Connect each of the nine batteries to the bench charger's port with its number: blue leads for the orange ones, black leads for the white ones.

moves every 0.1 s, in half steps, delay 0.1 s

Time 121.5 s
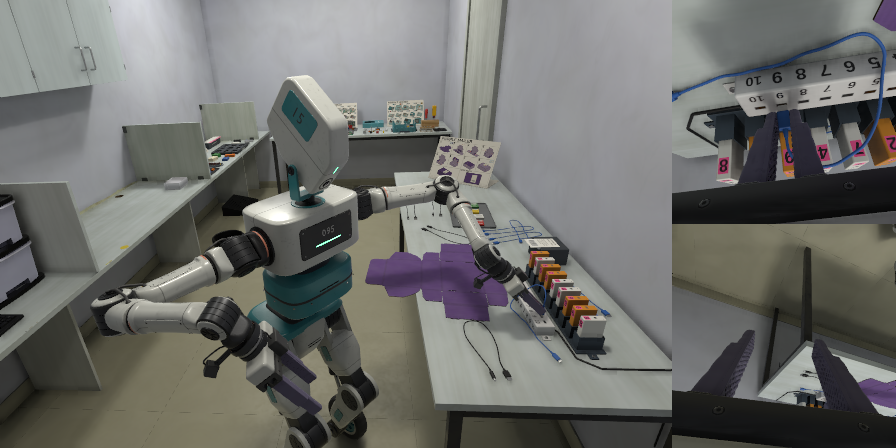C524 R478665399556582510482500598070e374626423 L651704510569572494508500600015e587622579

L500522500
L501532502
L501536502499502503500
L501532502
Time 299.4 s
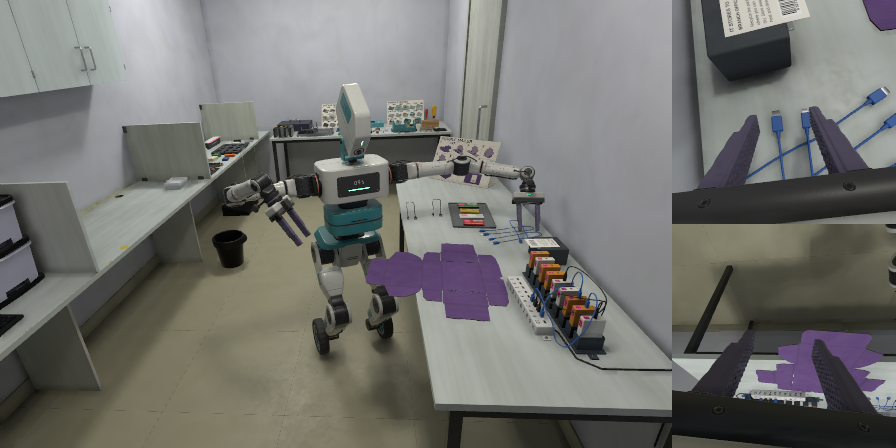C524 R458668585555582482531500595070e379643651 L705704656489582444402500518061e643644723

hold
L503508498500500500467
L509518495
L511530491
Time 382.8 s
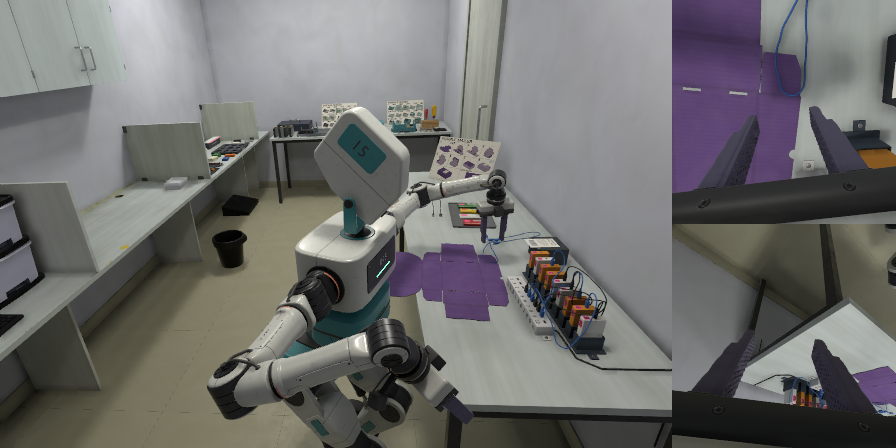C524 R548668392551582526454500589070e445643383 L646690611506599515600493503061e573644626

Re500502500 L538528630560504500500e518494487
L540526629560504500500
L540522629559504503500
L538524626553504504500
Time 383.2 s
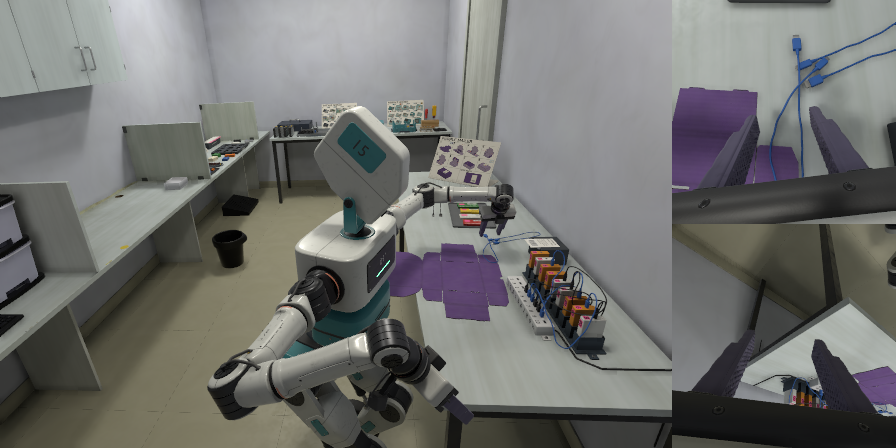C524 R548668392551582527454500589070e445643383 L654697640504583555600496498061e577644623

L539522621545504502500
L537520608535504501500
L530520589522502499500
L523514561511502499500
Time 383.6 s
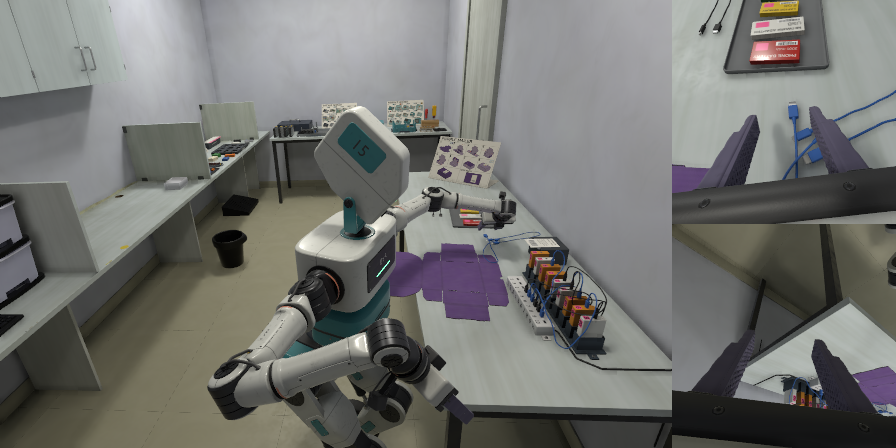C524 R548668392551582526454500589070e445643383 L661702665502564577600501496061e584645618

L516508537
L512504516
hold
hold
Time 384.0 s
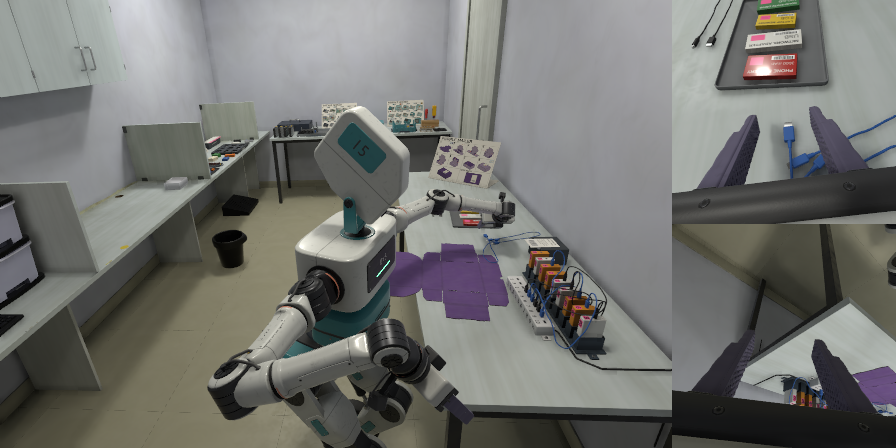C524 R548668392551582526454500589070e445643383 L663703673503562579600500496061e587647614

hold
L501510502500502500467
L502520503
L501530506502504499500
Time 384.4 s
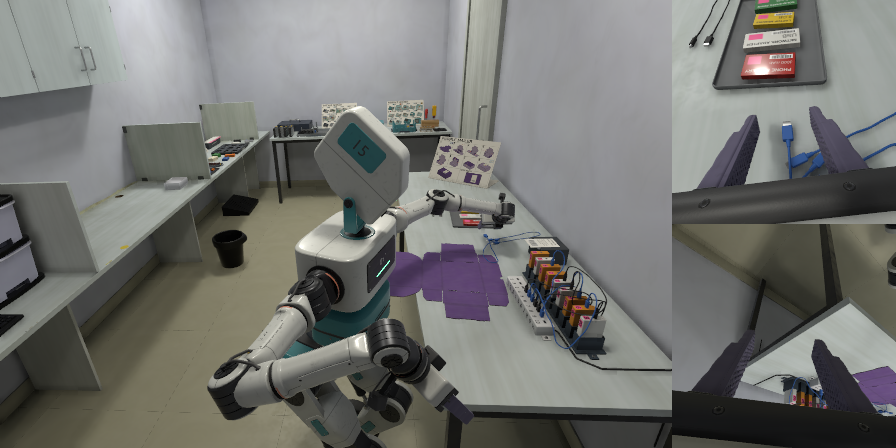C524 R548668392551582526454500589070e445643383 L663705673504562579600500495061e587647614

L503536505502506499500
L501540506
L502536503497502499500e508502493
L503528501
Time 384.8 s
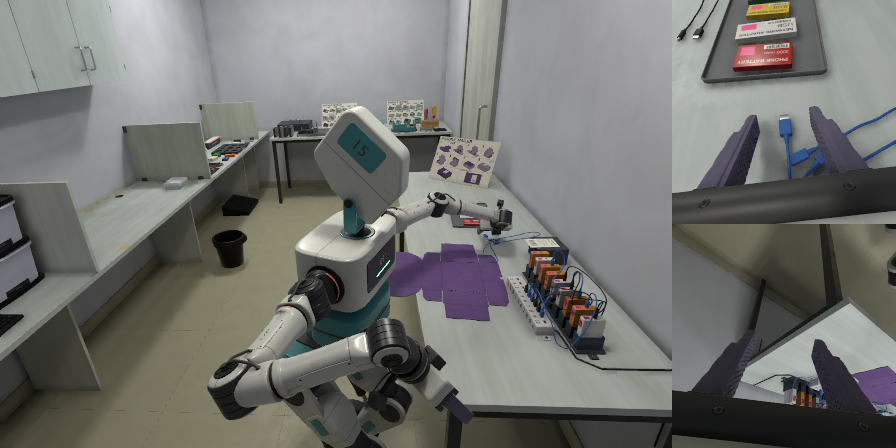C524 R548668392551582526454500589070e445643383 L664713674506561579600500492061e588649614

L500518500500502500500
hold
hold
hold
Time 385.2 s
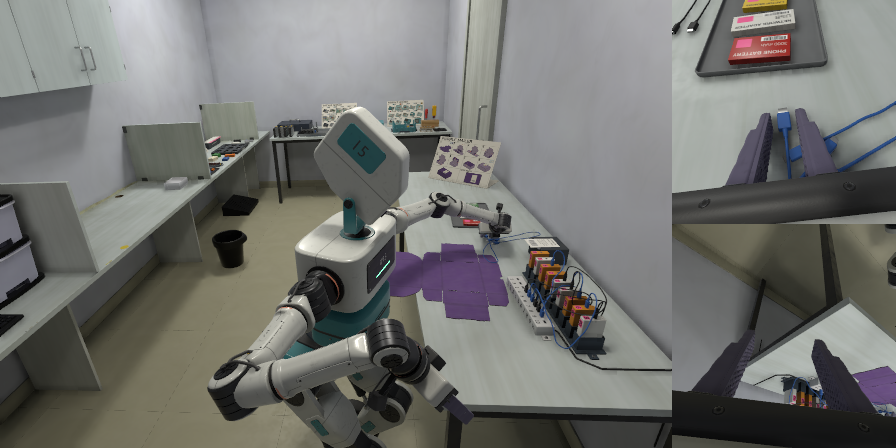C524 R548668392551582527454500589070e446643383 L664716674507561579600500491029e588650613

L503504501500500500471
hold
hold
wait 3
L501496502
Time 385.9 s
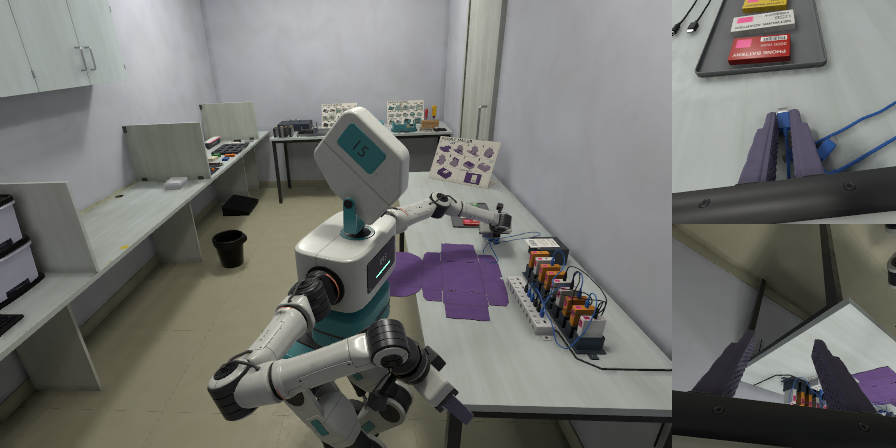C524 R548668392551582527454500589070e445643383 L664716674507561579600500491015e589650613

L500488500
L501474497499502503500
L505460493500508507500
L509450483502516515500
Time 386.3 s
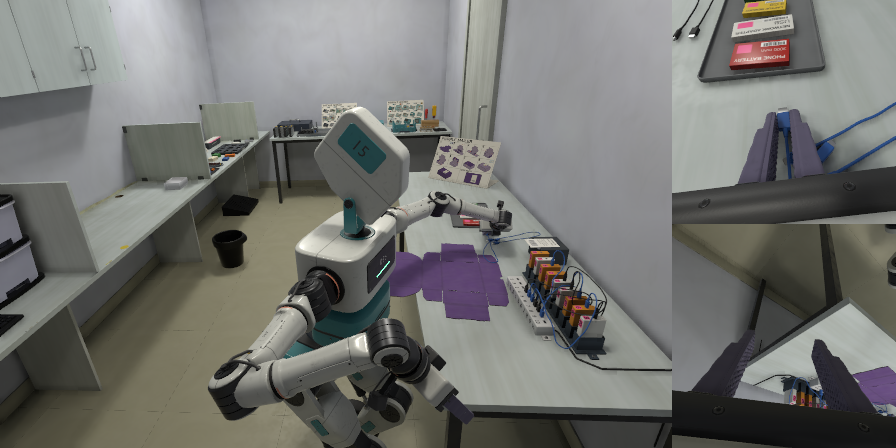C524 R548668392551582526454500589070e445643383 L664712674507562578599502489015e588649614

L513444474504522523500
L519438464504532532500
L523434455504542539500
L526434448504548546500
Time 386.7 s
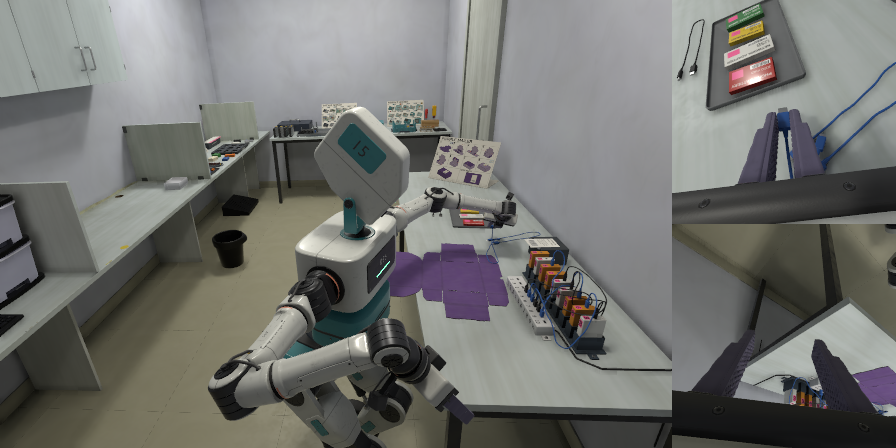C524 R548668392551582526454500589070e445643383 L668699667512562578593522469015e586645616

L530436439506552552500
L534434430506556552500
L532428427508556551500
L530422423509556548500
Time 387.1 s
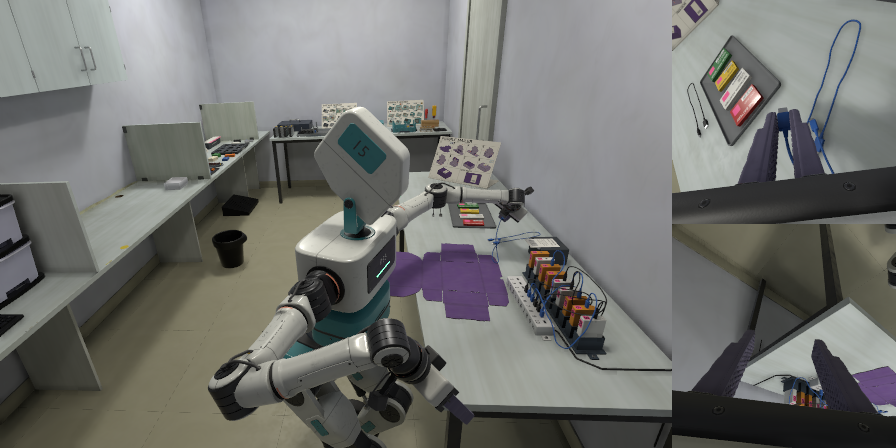C524 R548668392551582526454500589070e446643383 L675682651520565574553556436015e588639614

L531418418510554545500
L528414412509554541500
L526412409511552540500e517450461
L524410405512552537500e518448455
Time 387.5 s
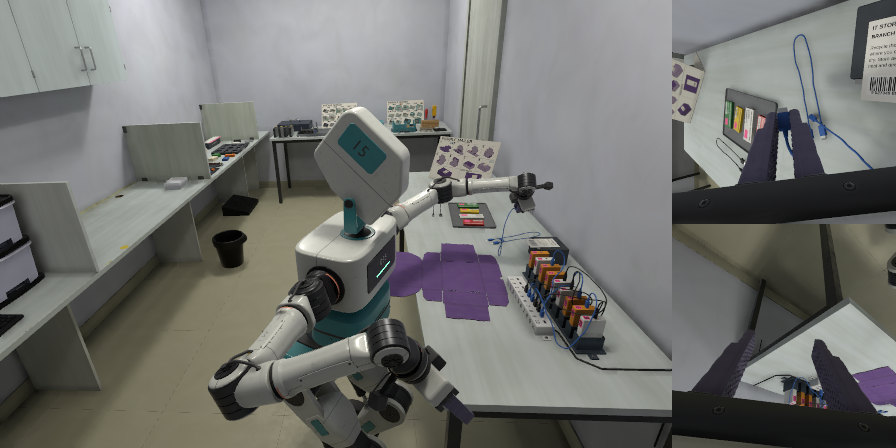C524 R548668392551582526454500589070e446643383 L681666635527567569510570429015e591634609

L523410404511552535500
L516412403512550532500
L512412401513550531500
L511414399515550530500
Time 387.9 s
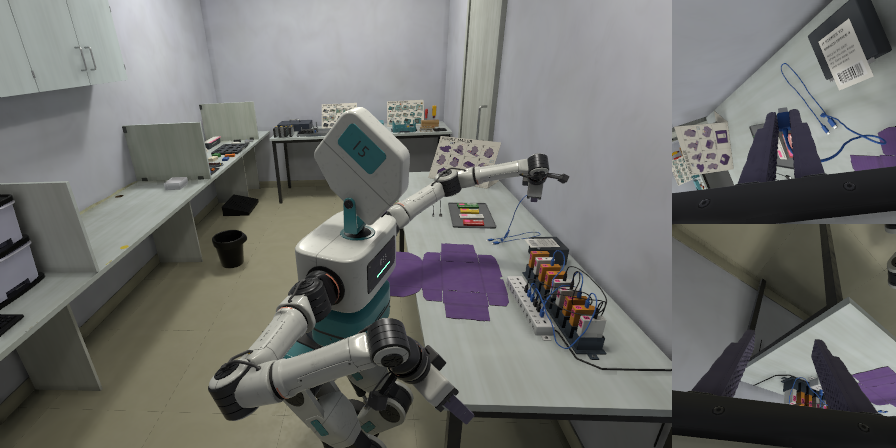C524 R548668392551582526454500589070e446643383 L685646613535569563465572441015e594623599

L507414399516550528500
L502414400515550526500
L497414398515550526500
L491420397517552525500
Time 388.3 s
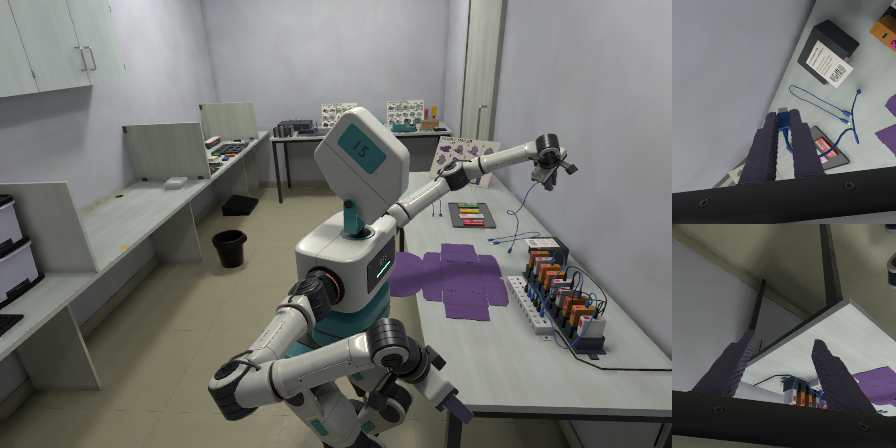C524 R548668392551582526454500589070e446643383 L686627591543571556432566469015e596612585

L488426394520552523500
L480434392520554523500
L474444386521556525500
L466458384523558524500
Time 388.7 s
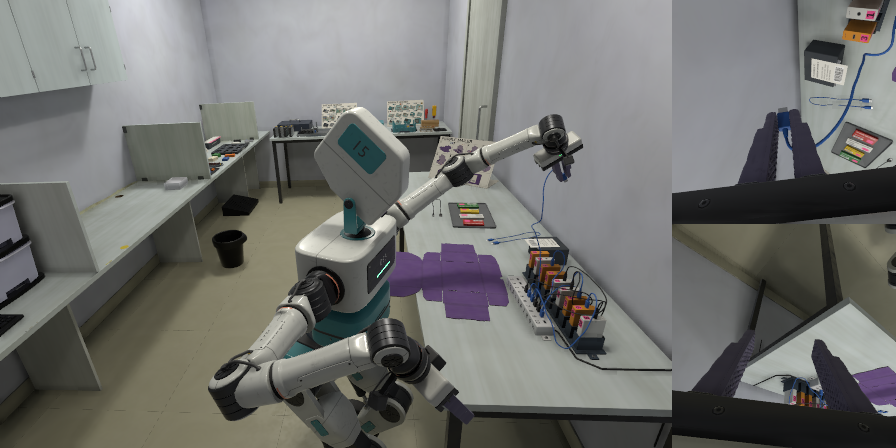C524 R548668392551582526454500589070e446643383 L682610564552572546415551515015e593601566

L457470381525560523500
L449480382526562522500
L440486382526564522500
L433490386527566519500
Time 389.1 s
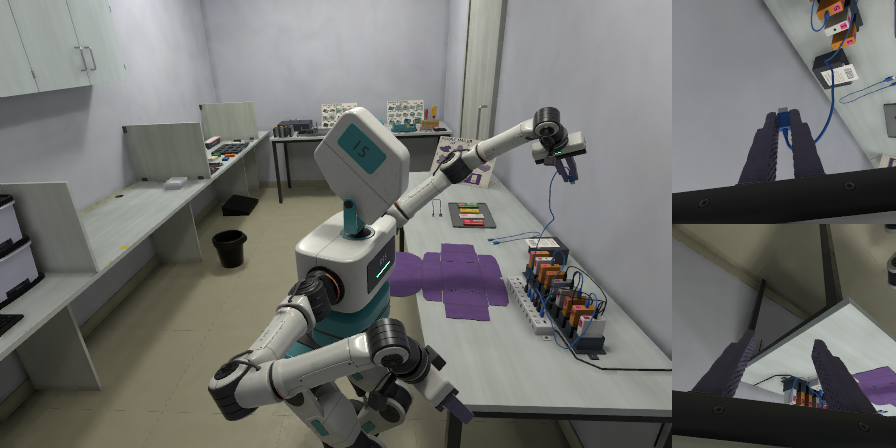C524 R548668392551582526454500589070e446643383 L673605540558573536424532557015e590597561

L424492391527566519500e477474497
L415494396528566516500e464462498
L409492402527566515500e457458497
L403494411529566514500e461464500
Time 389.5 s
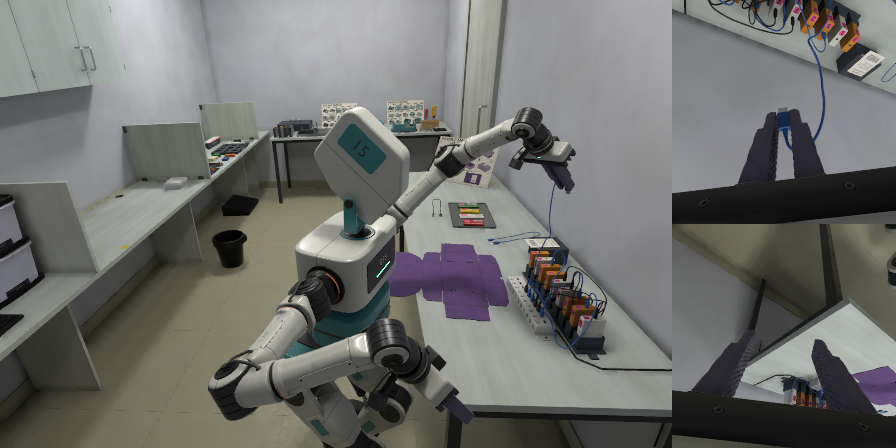C524 R548668392551582527454500589070e446643383 L656603517563574521460508591015e585591560

L397494416530568513500e469472502
L389492427529570511500
L387492436528568509500
L391494447527564507500
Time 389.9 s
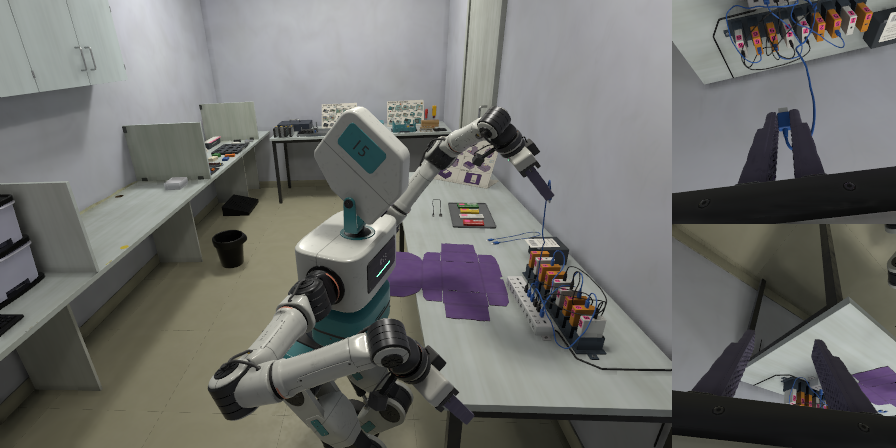C524 R548668392551582527454500589070e445643383 L632601499564577505512484598015e578585561

L400494454525560504500
L416494465521550504500
L432494477515538503500
L455496486510526501500
